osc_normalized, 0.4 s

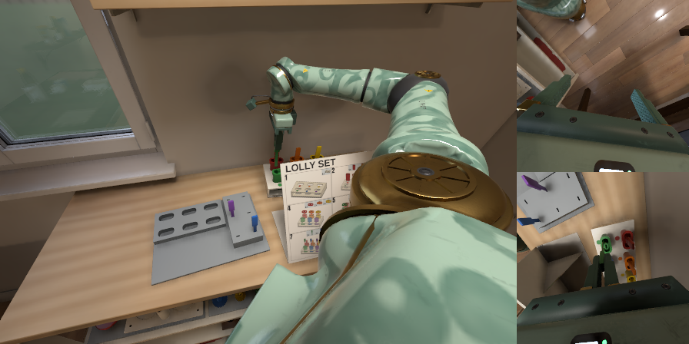R 374 -552 1027, 1 0 -100, 68 -73 0, 7. L 323 430 799, 0 0 -100, 0 100 0, 110. Base. Head -54 43. Camera 102 -68 1415, 43 -60 -68, -81 -58 0

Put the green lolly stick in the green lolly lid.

[-0.054, -0.087, -0.061, -0.001, 0.001, -0.003, 1.00, 0.000, 0.000, 0.000, 0.000, 0.000, 0.000, -1.00, 0.000, 0.000, 0.000, 0.000, 0.000]
